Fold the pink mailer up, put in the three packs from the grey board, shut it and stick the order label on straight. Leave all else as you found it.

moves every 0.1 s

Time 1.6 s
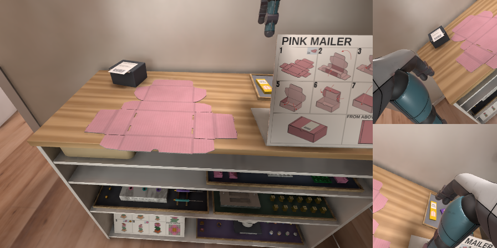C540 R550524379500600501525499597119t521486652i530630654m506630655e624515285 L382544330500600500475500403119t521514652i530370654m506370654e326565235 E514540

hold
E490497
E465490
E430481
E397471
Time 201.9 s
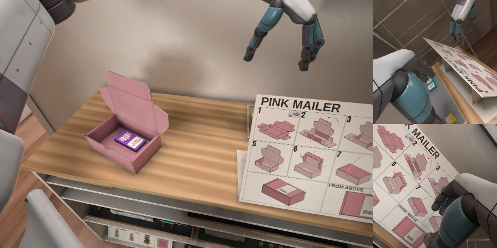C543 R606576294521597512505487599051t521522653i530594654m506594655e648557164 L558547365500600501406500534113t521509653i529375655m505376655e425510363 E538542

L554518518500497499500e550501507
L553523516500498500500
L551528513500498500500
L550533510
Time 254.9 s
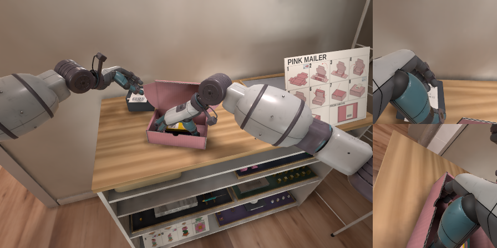C541 R491623374500599511401498516119t522482650i530634651m506634652e608585304 L448596419573564522529499404050t521477653i530406654m506407655e354574287 E504541

L515499486e497500496
Rt500501500 L505501482e492500490
L502501481e490499487
L504502481t502502501e491499488
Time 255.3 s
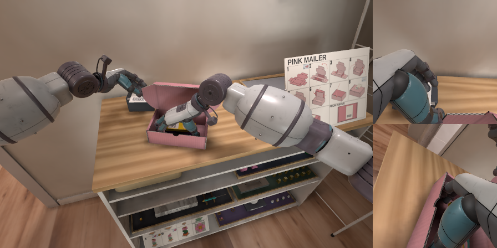C541 R491623374499599511401498516119t521482650i530634651m506633653e609586305 L453595413573565523530500405048t519475653i530406654m506407655e352574284 E504541

R502517500t500501500 L508501481t503503501
Rm502493503 L511501482t504504501
L513501483t505504501
Rm502493502 L515501485
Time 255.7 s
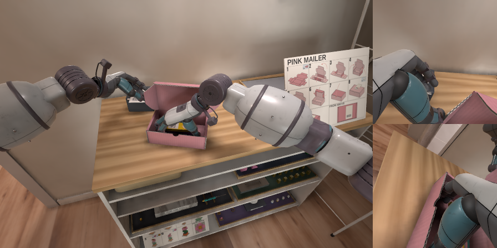C541 R491623375499599511401498516119t521483650i530634651m506634653e609586305 L456595406573565523530500404049t520476653i530406654m506407655e349574281 E504541

L518501487
L520501491t503504500
L522501494
L522502499t503505500
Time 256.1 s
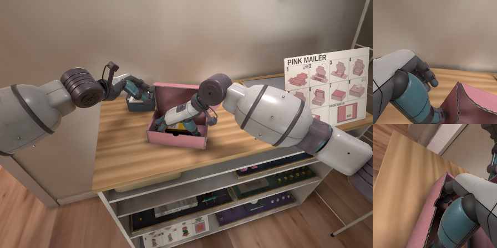C541 R491623375500599511401498516119t521482650i530634651m506634652e608586305 L463595401573565523530500405049t522476653i530406654m506407655e351576282 E504541

L522503504e511505513
L521503509
L519503513t501501500
L516503516
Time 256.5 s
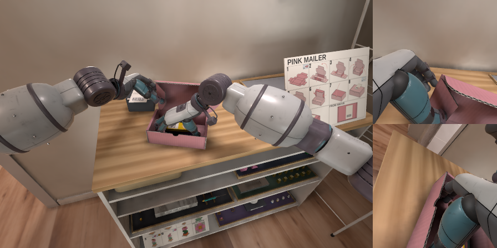C541 R491623375500599511401498516119t521482650i530634651m506634652e608586305 L472595402573565522529500404053t523480653i530406654m506407655e356578288 E504541

Rm501493503 L514504518t500500501
L510504521t500499500
L507504521
Rt501500500 L503503516t499497500
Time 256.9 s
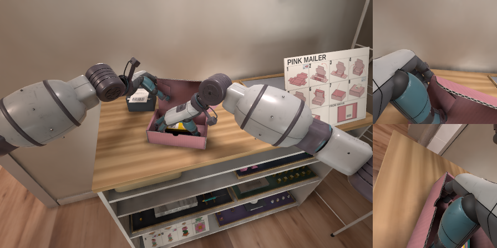C541 R491623375500599511401498516119t521483650i530634651m506634652e608586305 L476595409573565522529499404053t522480653i530406654m506407655e362580293 E504541

L500503506
L494502490t500496500
L486501477t500495500e480494480
L476501476e474490474
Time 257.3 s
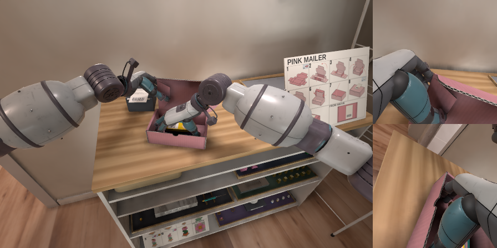C541 R491623374500599511401498516119t522482650i530634651m506634652e608585305 L474595406573565522529499404051t522478654i530406654m506407655e359580290 E504541

L469499482e473487473
L465500492e476486476
Rm502493503 L462497500
L461495505t500501500
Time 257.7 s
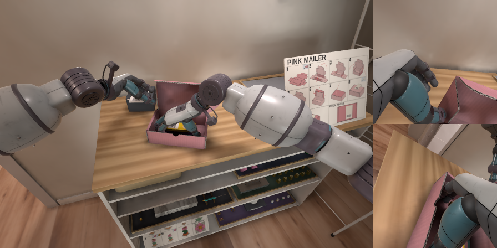C541 R491623375500599511401498516119t521482650i530634651m506634652e608586305 L461594401573565522530500405049t522476654i530406654m506407655e349575281 E504541

L463495506
L476497505
Rt500501501
hold
